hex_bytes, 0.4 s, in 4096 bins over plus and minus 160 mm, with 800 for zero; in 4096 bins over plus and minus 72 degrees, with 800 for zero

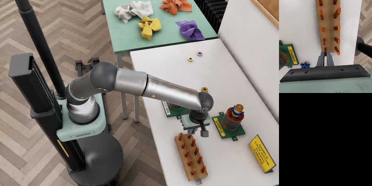R 227 890 475, 0 100 0, -98 0 -21, 7. Base. Camera 976, 0 79 61, 100 0 0

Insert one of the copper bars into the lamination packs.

7F98016678008007F9FFF800800800
